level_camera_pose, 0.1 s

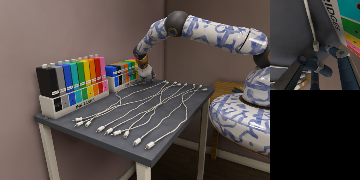R 65 340 1200, 17 82 55, 25 -57 78, 33, tips 0 29 102, 19 11 147, -20 11 147. Base. Camera 352, -1 31 95, 100 4 0
R516585550517582555525443578033t500500500i500500500m500500500 B500500500

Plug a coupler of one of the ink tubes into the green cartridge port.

Ri500501500m500500501
